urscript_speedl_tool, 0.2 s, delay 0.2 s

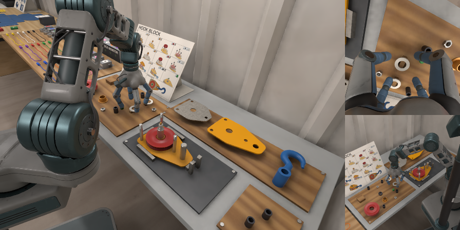R -146 494 737, 0 100 -1, -38 0 92, 84, tips 0 -50 157, 52 0 158, 0 53 158, -53 0 158. Base. Camera 540, 3 60 80, 100 -5 0

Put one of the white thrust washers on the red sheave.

speedl(in_tool([0.000, 0.000, 0.038, 0.00, 0.00, 0.00]), a=5)
rq_move(153)
set_thumb([0.000, 0.017, -0.003])
set_index([-0.016, 0.000, -0.003])
set_middle([0.000, -0.015, -0.003])
set_ring([0.015, 0.000, -0.003])
set_base([0.000, 0.000, 0.00])
